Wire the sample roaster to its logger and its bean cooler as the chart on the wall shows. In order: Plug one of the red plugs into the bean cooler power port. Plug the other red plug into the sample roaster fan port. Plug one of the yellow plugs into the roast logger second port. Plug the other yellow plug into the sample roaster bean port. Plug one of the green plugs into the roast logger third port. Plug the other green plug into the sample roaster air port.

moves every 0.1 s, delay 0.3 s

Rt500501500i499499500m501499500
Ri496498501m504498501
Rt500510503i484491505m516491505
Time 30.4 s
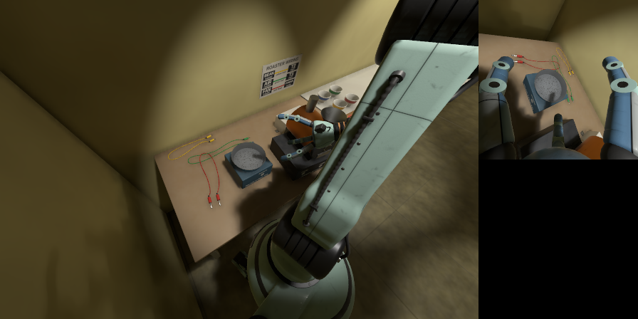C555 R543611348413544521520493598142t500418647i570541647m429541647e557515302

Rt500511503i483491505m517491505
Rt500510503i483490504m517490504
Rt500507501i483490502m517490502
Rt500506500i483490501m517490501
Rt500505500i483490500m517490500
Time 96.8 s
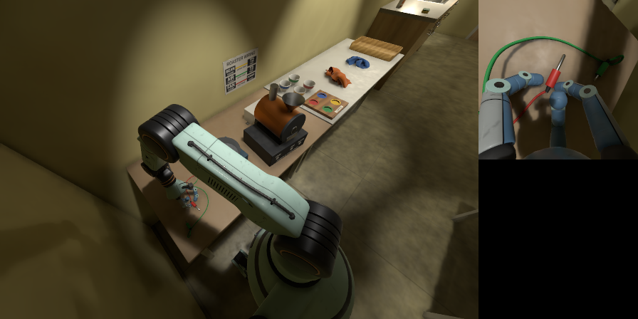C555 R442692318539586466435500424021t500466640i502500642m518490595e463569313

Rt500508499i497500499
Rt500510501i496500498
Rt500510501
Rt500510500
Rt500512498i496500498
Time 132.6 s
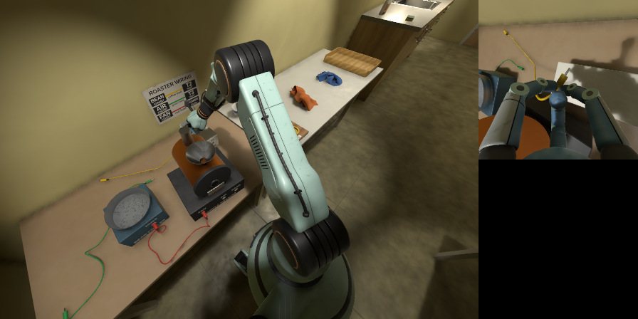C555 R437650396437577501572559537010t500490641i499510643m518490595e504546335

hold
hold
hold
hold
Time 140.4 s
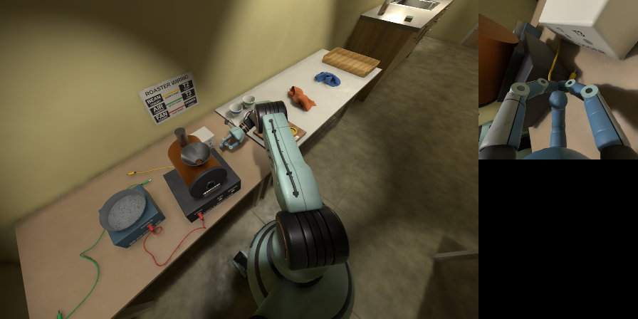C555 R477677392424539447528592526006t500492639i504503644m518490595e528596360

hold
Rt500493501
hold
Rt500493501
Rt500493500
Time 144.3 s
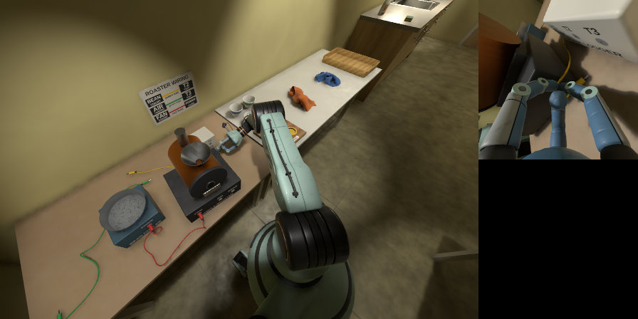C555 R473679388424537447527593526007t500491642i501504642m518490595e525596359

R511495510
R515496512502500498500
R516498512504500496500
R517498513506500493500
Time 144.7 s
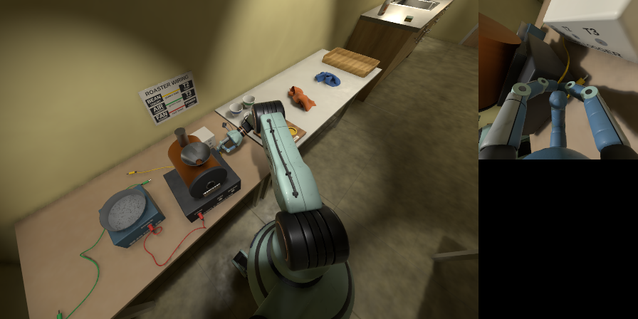C555 R475678390424537447527593526007t500491642i501505642m518490595e527597360

R517499513508500491500
R517500512510500490500
R518501511510500490500
R517500511508500492500
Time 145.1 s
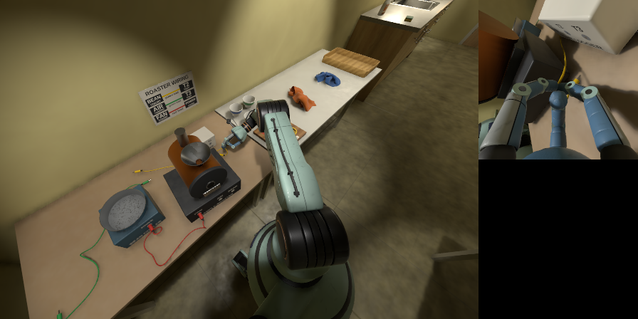C555 R482678396427547450534588532007t500491642i501504642m518490595e530593360

R514500509505500494500
R508500506503500496500
R502500502
hold
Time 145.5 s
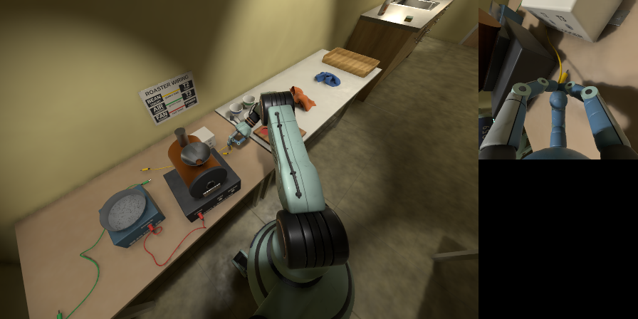C555 R490678401434561457545579543006t500491642i501504642m518490595e532587359

hold
R500500500
R500501501
R499506506502500498500
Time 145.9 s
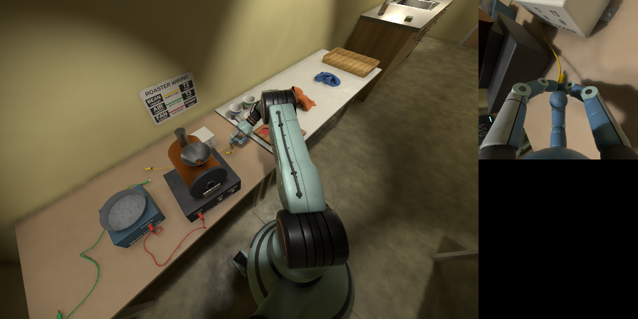C555 R491678402435564458547577544006t500491642i501504642m518490595e532586359

R499511511504500497500
R499514512505501497500
R499515510504501497500
R498514507504501497500
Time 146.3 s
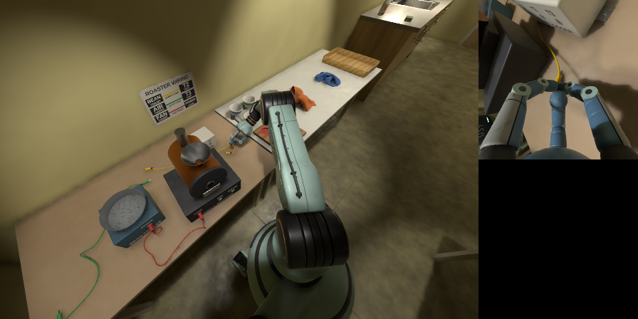C555 R491682405437567460549574547006t500491642i501504642m518490595e531589359

R498514505504501497500
R499514504504501498500
R499512503503501498500
R499507502
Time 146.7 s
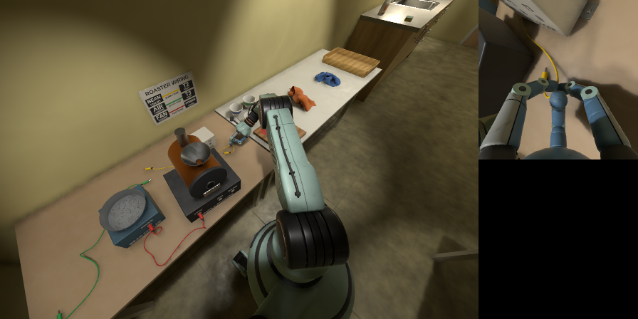C555 R491687408440571464552569550006t500491642i501504642m518490595e530592360

hold
Ri500494499
Ri500491498
Rt500492501i500490497
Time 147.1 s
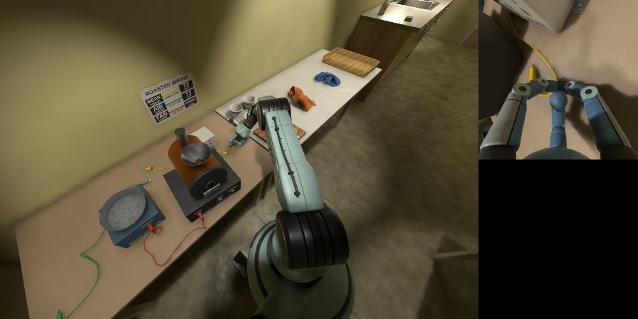C555 R490691409440573467554567551006t500491642i501504642m518490595e530594360

Ri498489496
Rt500492501i499492497
Rt500492500i499500499
Rt500492500i499504501
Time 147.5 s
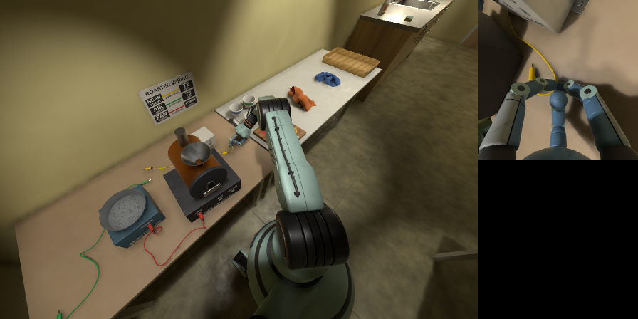C555 R490691409440573467554567551010t500484643i502498641m518490595e530594360

Rt500492500i500505501
Rt500493500
Rt500493499
Rt500493499
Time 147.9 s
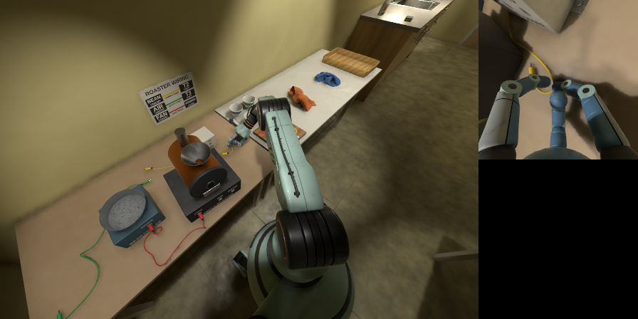C555 R490691409440573467554567551015t500475643i500499641m518490595e530594360

Rt500493499
Rt500495499
Rt500498498
hold
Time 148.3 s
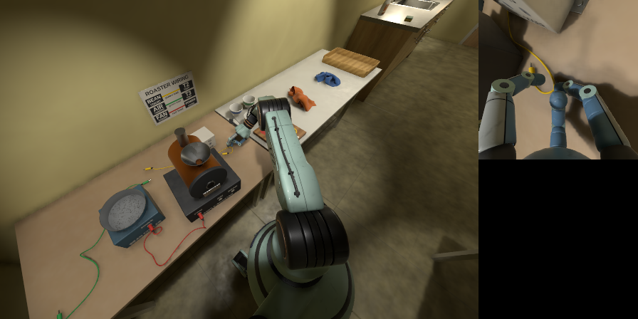C555 R490691409440573467554567551021t500466642i501500641m518490595e530594360

R501498500t500501498
R504490503t500501499
R506480507500501500500t500501499
R505470510500504501500
R502463511500509502500t500501500
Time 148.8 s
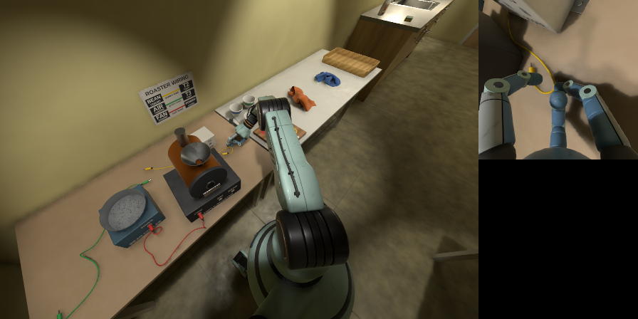C555 R491690409440573467554567551022t500465640i501500641m518490595e530593360

R496455512499517502500
R492451511499523503500
R492451508498527503500
R494452506497530503500
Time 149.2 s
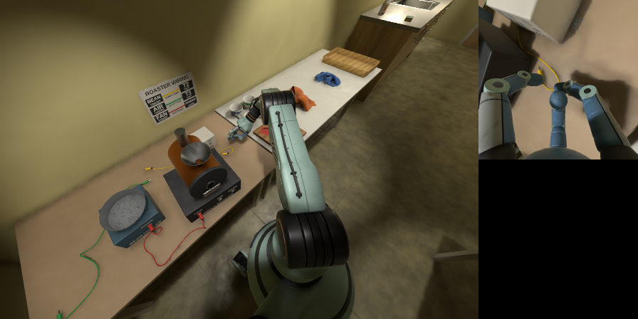C555 R492676414436572474558568545021t500466640i501500641m518490595e532579358

R498459502497530502500
R501464500496530501500
R505470497496531500500
R510475493495532499500
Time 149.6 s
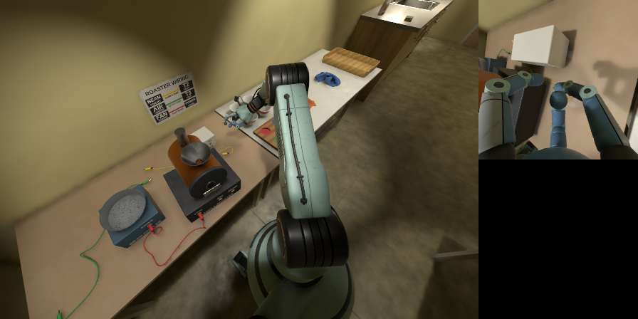C555 R488655418427568501568572516021t500466640i501500641m518490595e532554348

R515483489494530497500
R518490488494530496500
R521497487494530495500
R523502487494530492500
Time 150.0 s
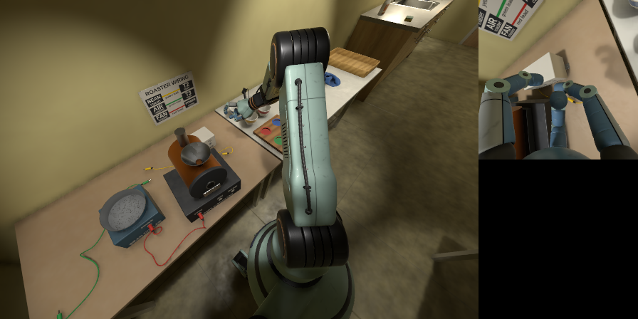C555 R492642416435570530566572478021t500466640i501500641m518490595e530536334

R524509491495529489500
R522514497496527487500
R517519508498525485500
R510521518500523484500
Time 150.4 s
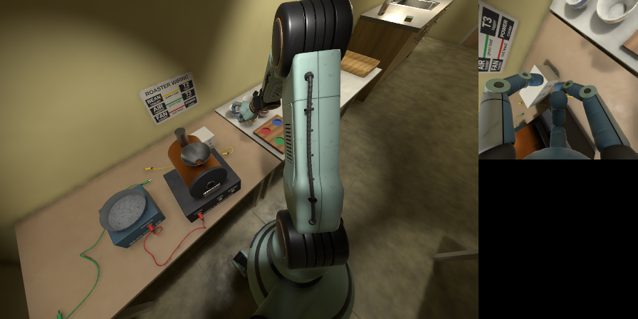C555 R504642411464579550551561440021t500466640i501500641m518490595e527527324

R499523528503522484500
R489521536506521486500
R479521540508523490500
R472522536509524496500
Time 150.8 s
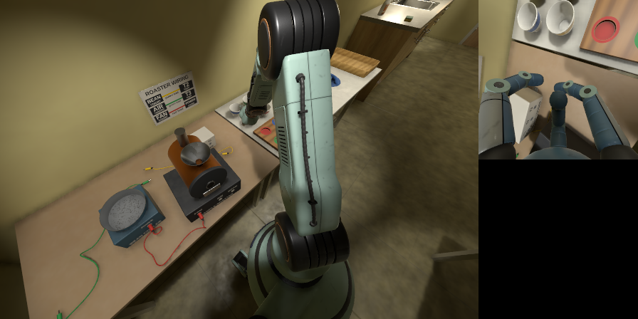C555 R510650416496584555540551424021t500466640i501500641m518490595e519532328

R471522527510526502500
R474519516509527507500
R479517507507527511500
R485515500506527514500
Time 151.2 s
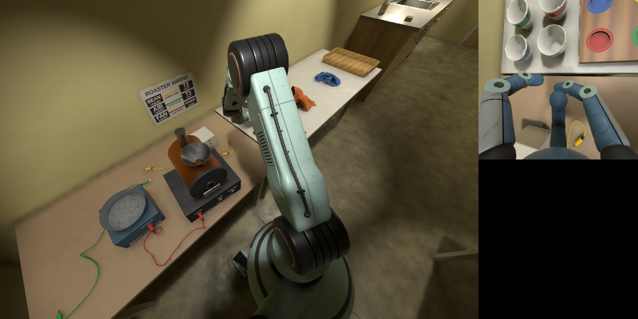C555 R503659431525577559516557419021t500466640i501500641m518490595e505550338

R490512494504527516500
R492511491503527517500
R493510489502527518500
R494508488501526518500
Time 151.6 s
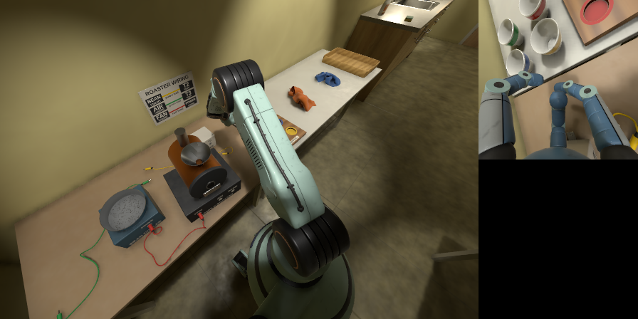C555 R495666432535577553472563427021t500466640i501500641m518490595e500559341

R495506487501526518500
R495506487500527518500
R495506487499527517500
R495505487499528517500
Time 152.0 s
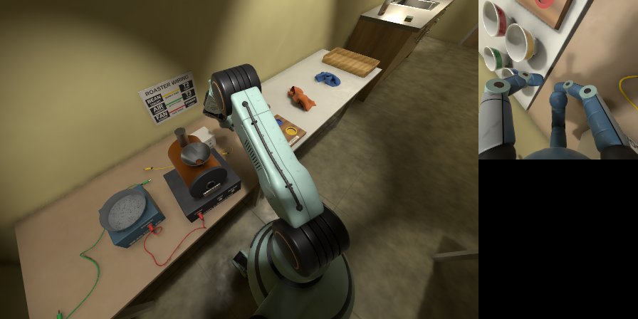C555 R492671427532585541430551450021t500466640i501500641m518490595e500560342

R495504486498528517500
R495504486498529516500
R496504486497528515500
R495504486497529516500
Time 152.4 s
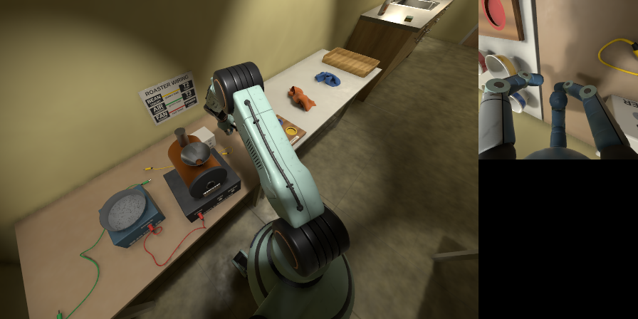C555 R489673421523593529405528486021t500466640i501500641m518490595e502558342

R496503488497528515500
R497503487495528514500
R497503487494529513500
R497504487494530513500
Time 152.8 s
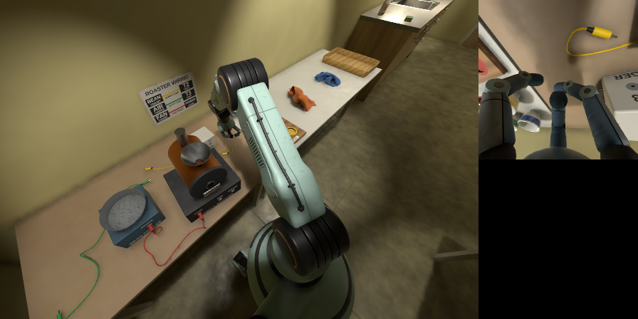C555 R487675414510598518404505529021t500466640i501500641m518490595e504556342

R498505486494530512500
R499505486493530511500
R500506486492529511500
R501508486491529510500
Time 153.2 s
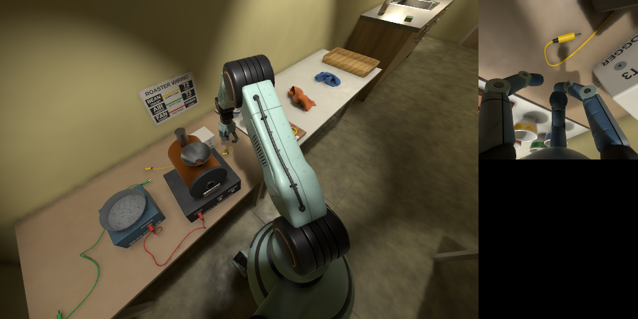C555 R485677408496600509427491568021t500466640i501500641m518490595e508555343

R502508486491526508500
R502508487492522507500
R502507489494516505500
R501505492495510503500
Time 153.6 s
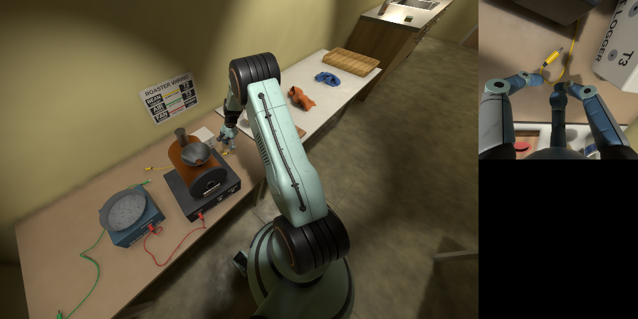C555 R485680402483599501465493594021t500466640i501500641m518490595e511555344

R501503496497506502500
hold
R500500500
hold
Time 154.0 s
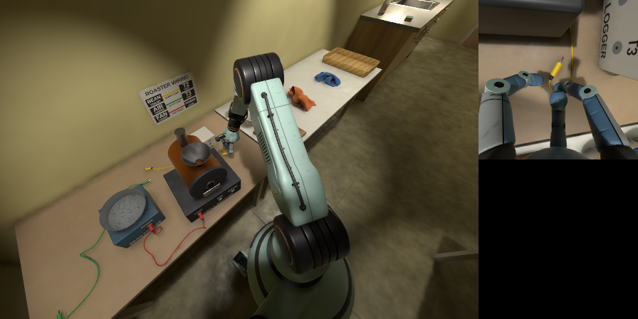C555 R485683397476597497487500599021t500466640i501500641m518490595e513555345

hold
R497506501500499500500
R494513503
R494515503500499500500
R495513502
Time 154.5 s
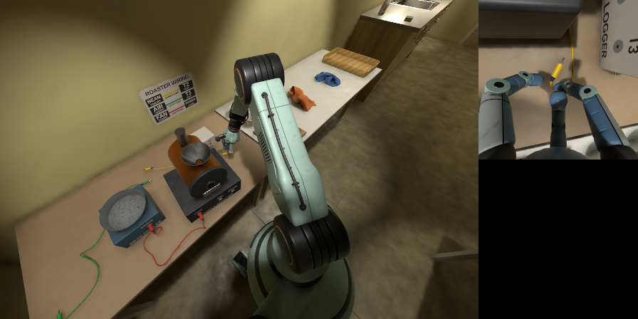C555 R485683397476597497488500599021t500466640i501500641m518490595e512556345

R498511500
R500510499
R500506499
hold
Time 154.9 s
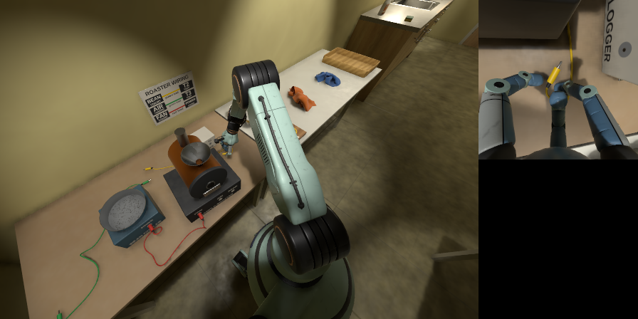C555 R483689398476597497487500599021t500466640i501500641m518490595e511561347

hold
Rt500495501
Rt500513499
Rt500509502
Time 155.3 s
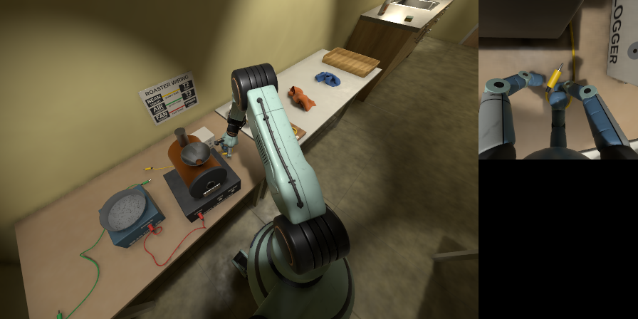C555 R483691398476597497487500599021t500466640i501500641m518490595e511562348

Rt500509502
Rt500510501
Rt500512498
Rt500515495
Rt500515494i500496499
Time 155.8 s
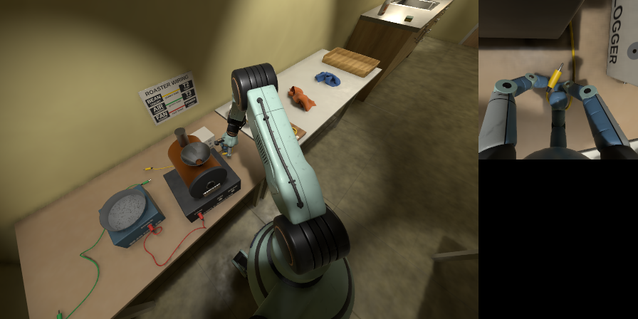C555 R483691398476597497487500599015t500474642i501501641m518490595e511562348

Rt500515494i499492498
Rt500515493i497488496
R500501500t500515493i496488495
Rt500515493i495487494
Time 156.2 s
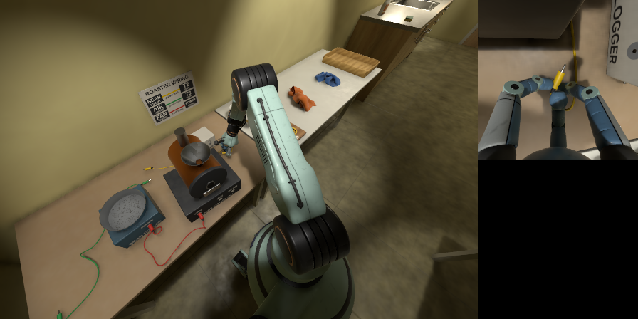C555 R483691398476597497487500599012t500485641i501507643m518490595e511562348

R500501500
R500498500
R500494500
R500491500
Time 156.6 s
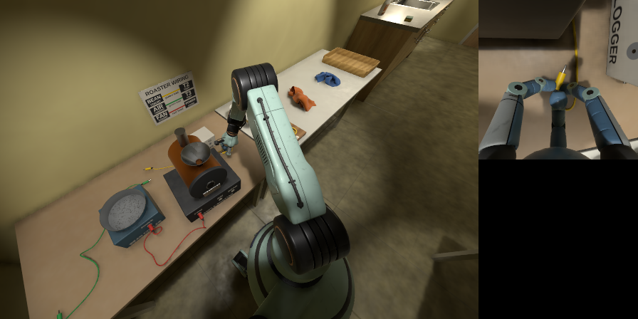C555 R483691398476597497487500599012t500488641i501509644m518490595e511562348

R500489500
R500487500
R500487500
R500492500
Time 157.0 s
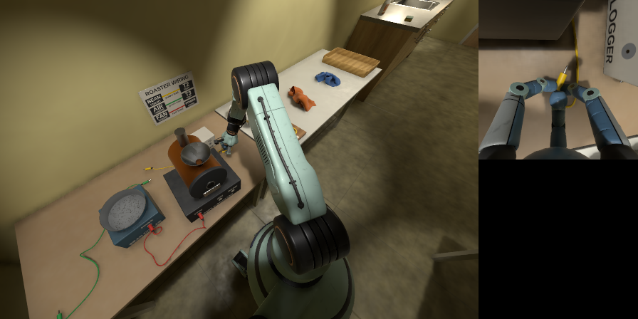C555 R483688398476597497487500599011t500489641i501510644m518490595e511559346

hold
hold
hold
R500498500497503500500
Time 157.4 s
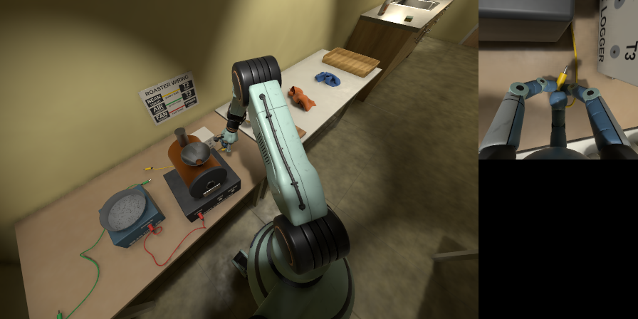C555 R483684398476597497487500599011t500489641i501510644m518490595e511557345

R500495500493508501500
R500494500489513502500
R501493500486517503500
R501493499484520504500
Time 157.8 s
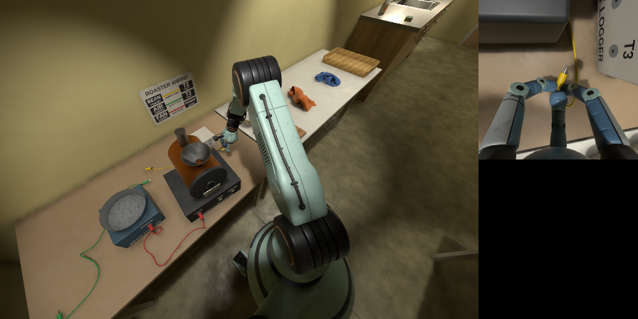C555 R483683398475597493492505600011t500489641i501510644m518490595e512557346

R500493499482521504500
R500493500482522504500
R499494499482521505500
R498495498482520508500
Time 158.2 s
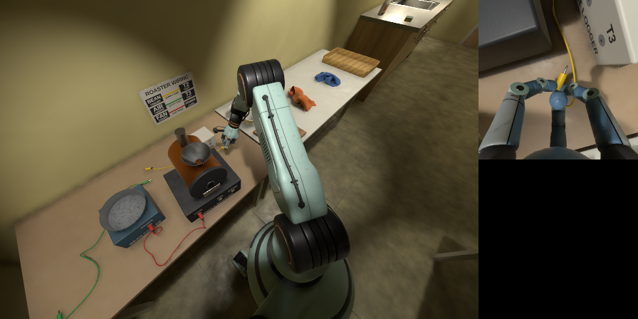C555 R483679397466592479520529594011t500490641i501511644m518490595e515561349

R496496498482519510500
R496497499482517512500
R496499499481517514500
R496501499481517514500
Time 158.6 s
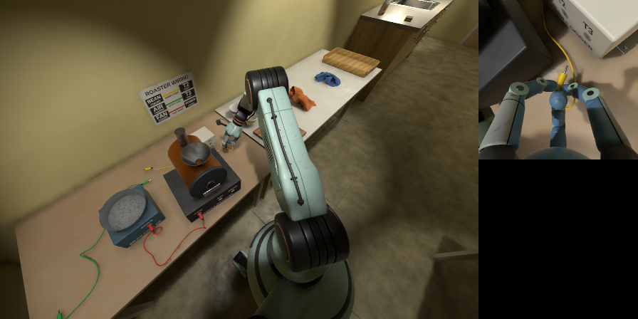C555 R481676396449580469541555572011t500490641i501511644m518490595e521567352

R496501498482516514500
R496501498484515512500
R496501498486513510500
R497501499490509508500
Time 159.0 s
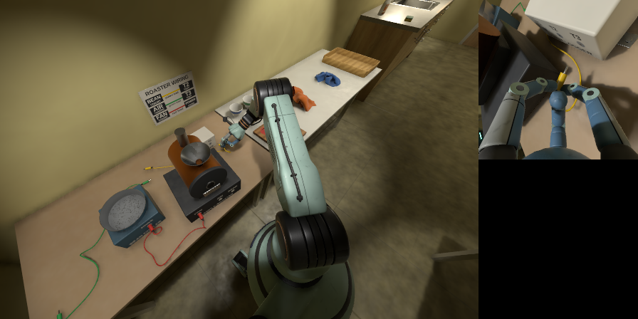C555 R478676395424555465541582539011t500490641i501511644m518490595e527578357

R497501499493506506500
R498500499496504503500
hold
hold
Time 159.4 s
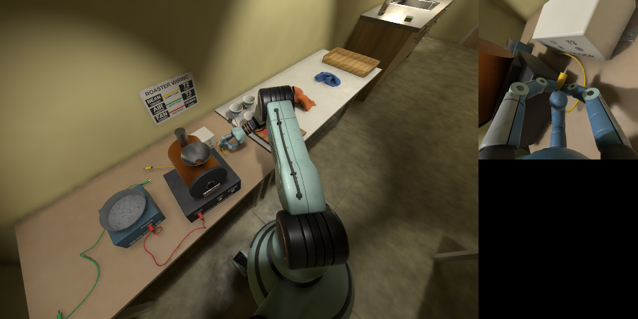C555 R477676395415542468537590522011t500490641i501511644m518490595e529583358

hold
hold
R496505504499497501500
R492510508498495501500
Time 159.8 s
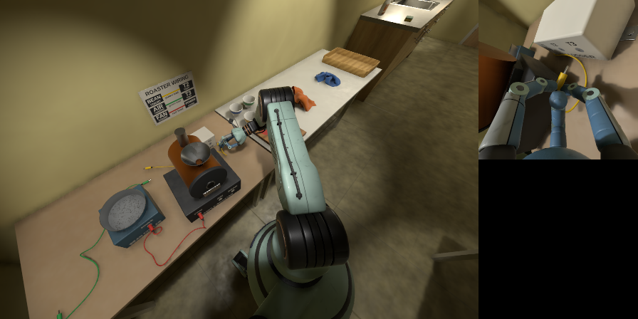C555 R477675395414541469536591520011t500490641i501511644m518490595e530583358

R490512509496494501500
R489512509496493502500
R487512506496494502500
R486511502496496502500
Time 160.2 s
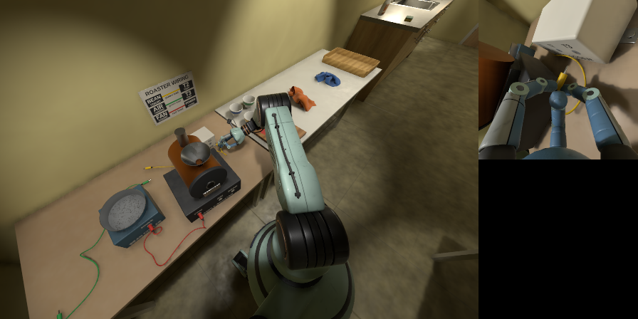C555 R474679397416539462534592520011t500490641i501511644m518490595e528593359

R486509497496497503500
R488506495496497503500
R490503494
R491500493
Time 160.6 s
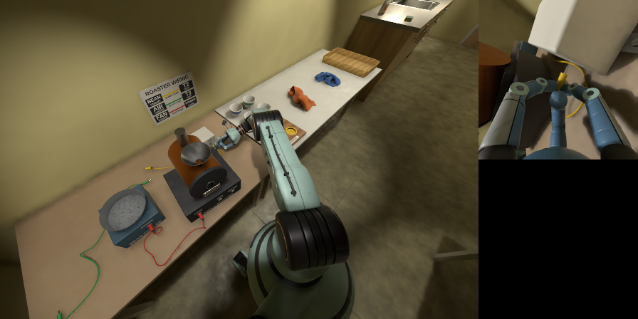C555 R468683398418534453529594517011t500490641i501511644m518490595e526609359

R491498493
R492499493
R493499492
R493498493
